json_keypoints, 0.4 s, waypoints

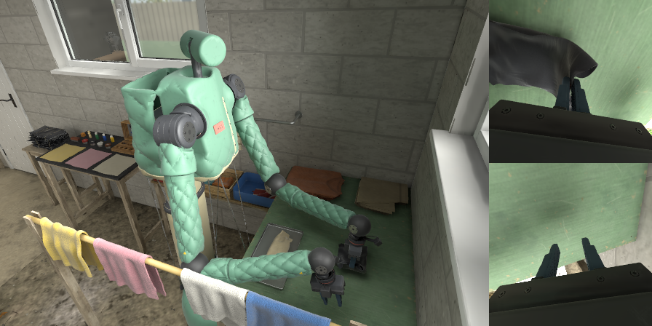R 724 -357 942, 27 0 -96, 96 1 27, 41. L 776 -107 884, 1 -11 -99, 0 -99 11, 6. Base. Camera 729 -1071 1974, -35 77 -53, 92 38 -6
{"right": {"points": [690.9, -357.2, 1057.1, 694.6, -357.2, 933.4, 752.8, -356.8, 949.9]}, "left": {"points": [775.8, -94.7, 1003.0, 776.5, -120.3, 885.1, 776.4, -94.5, 882.3]}, "base": [0.0, 0.0, 0.000]}

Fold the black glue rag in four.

{"right": {"points": [690.7, -357.2, 1057.0, 694.5, -357.3, 933.3, 752.7, -356.9, 949.9]}, "left": {"points": [776.3, -50.9, 1017.5, 776.7, -88.4, 902.9, 776.7, -64.8, 897.7]}, "base": [0.1, 0.0, 0.000]}
